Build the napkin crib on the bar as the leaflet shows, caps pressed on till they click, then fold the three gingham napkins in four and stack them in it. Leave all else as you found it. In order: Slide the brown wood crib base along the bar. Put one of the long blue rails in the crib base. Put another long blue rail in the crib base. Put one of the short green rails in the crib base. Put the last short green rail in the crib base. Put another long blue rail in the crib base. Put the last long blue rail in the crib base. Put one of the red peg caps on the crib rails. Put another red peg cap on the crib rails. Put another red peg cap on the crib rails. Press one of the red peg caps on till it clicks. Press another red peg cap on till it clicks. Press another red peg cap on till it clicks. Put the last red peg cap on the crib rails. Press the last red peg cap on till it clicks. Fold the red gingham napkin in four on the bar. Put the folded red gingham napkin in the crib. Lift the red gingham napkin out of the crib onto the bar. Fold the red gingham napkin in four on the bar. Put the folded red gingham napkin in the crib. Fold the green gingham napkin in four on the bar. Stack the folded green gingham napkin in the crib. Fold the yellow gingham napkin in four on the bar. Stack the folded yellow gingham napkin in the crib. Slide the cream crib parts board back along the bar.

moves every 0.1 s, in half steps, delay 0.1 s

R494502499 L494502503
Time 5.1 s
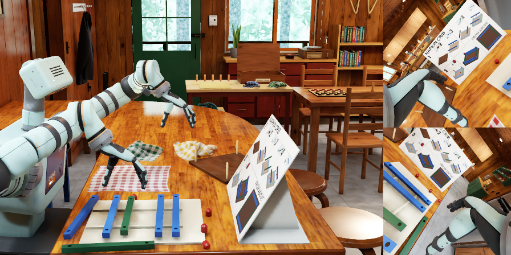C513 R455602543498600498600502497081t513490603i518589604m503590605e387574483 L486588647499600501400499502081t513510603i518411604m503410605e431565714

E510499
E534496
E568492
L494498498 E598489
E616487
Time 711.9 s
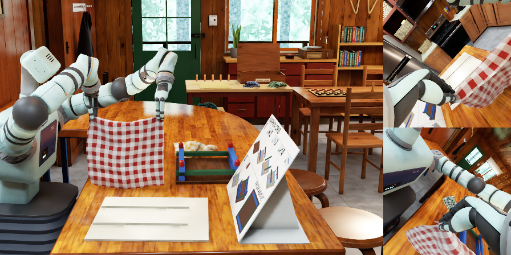C513 R414581651500600501503499600000t510531606i517539604m505542606e383558563 L472581649499600502499498600000t512467605i519459605m505459605e421568719

hold
R496498503500500500500
hold
hold
hold
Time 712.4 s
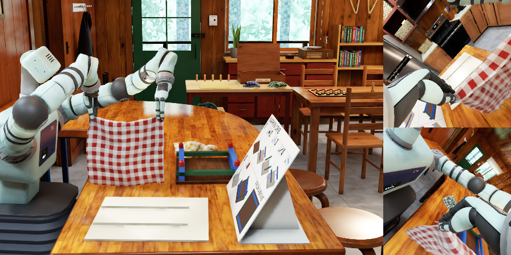C513 R414581651501600500503500600000t510531606i517539604m505542606e383558563 L471581650499600502499498600000t512467605i519459605m505459605e421568719

L447502487503516492500
hold
R494498503
hold
hold
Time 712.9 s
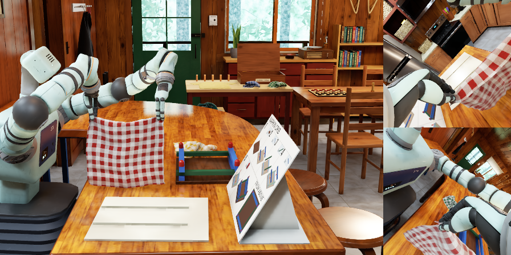C513 R414581651501600500503500600000t510531606i517539604m505542606e383558563 L471581650499600502499498600000t512467605i519459605m505459605e421568719

hold
hold
hold
R493496507
R493494509
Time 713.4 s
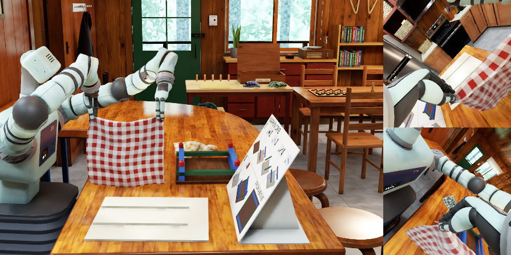C513 R414581651501600500503500600000t510531606i517539604m505542606e383558563 L471581649499600502499498600000t512467605i519459605m505459605e421568719

R493496507
hold
hold
hold
hold
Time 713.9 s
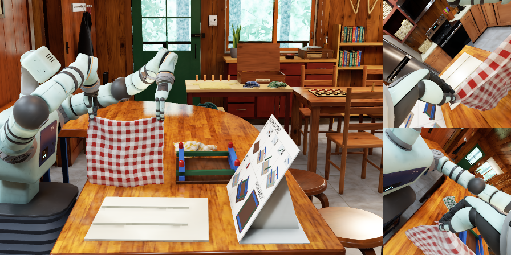C513 R413581652501600500503500600000t510531606i517539604m505542606e384557563 L471581649499600502499498600000t512467605i519459605m505459605e421568719

hold
R495506511 L441506489502520488500
R494516519 L447516503500516488500
R494526530 L461524523499508492500
R495532538 L466530532499508494500
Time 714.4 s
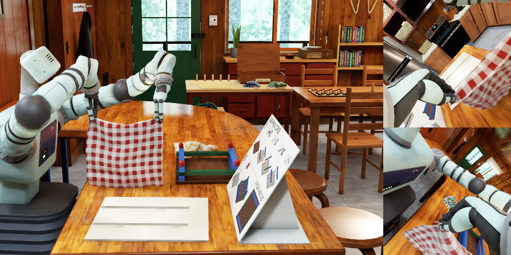C513 R413583654501600500503500600000t510531606i517539604m505542606e385557564 L471583652501600501499499600000t512467605i519459605m505459605e423570723

R497530540 L466530530499510494500
R495528540 L468528528501510494500
R495528540 L468528528
R495528542 L470528528502508496500
R495530542 L474530529
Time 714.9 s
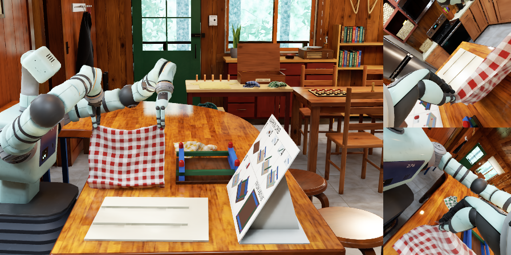C513 R414592664500600500503500600000t510531606i517539604m505542606e392557569 L471592663501600499498501600000t512467605i519459605m505459605e426578738

R495532540 L478532529
R495532538 L480532530500506498500
R495532538 L480530530
R495532538 L480530528e504524499
R495532536 L481532526
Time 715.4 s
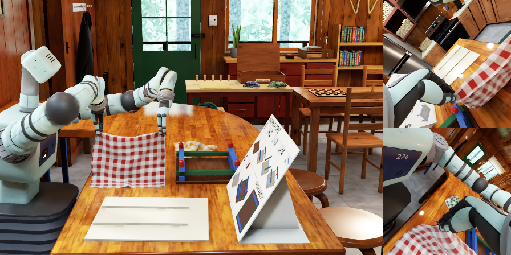C513 R414601674500600500503500600000t510531606i517539604m505542606e400557577 L471601673501600499498501600000t512467605i519459605m505459605e427585749

R495534536 L482532528
R495534538 L484532528500504498500
R496528534 L485528524
R495524528 L485524520
R494518519 L484516512
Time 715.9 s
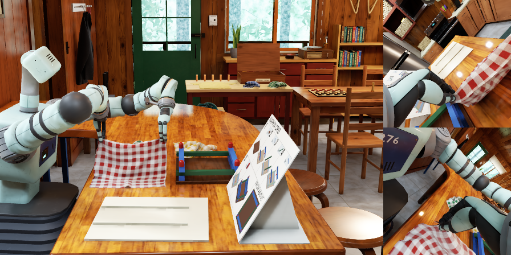C513 R414610683500600500502500600000t510531606i517539604m505542606e407559586 L472609682501600499498501600000t512467605i519459605m505459605e425591758

R494512513 L483510504
hold
hold
L485498494
hold
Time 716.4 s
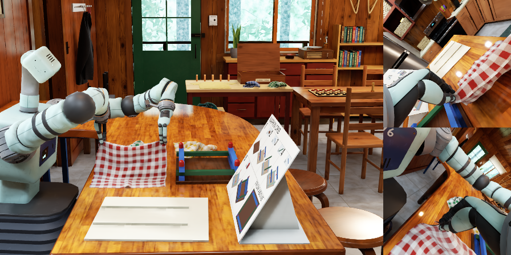C513 R414612685500600500502500600000t510531606i517539604m505542606e409559589 L471612683501600499499501600000t512467605i519459605m505459605e424593761

hold
hold
R496502501
hold
hold
R494502501
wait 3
